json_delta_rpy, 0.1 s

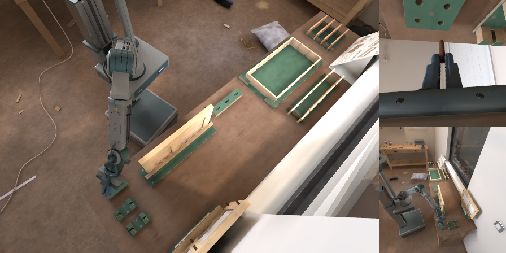R 447 -588 82, 7 -71 -70, 99 10 -1, 7. Base. Camera 755 -457 1041, -19 34 -92, 81 59 5

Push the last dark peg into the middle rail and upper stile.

{"arm": {"position": {"x": -0.3, "y": 4.9, "z": 2.2}, "rotation": {"roll": 1.0, "pitch": -1.2, "yaw": -1.0}, "grip": 0.00}}
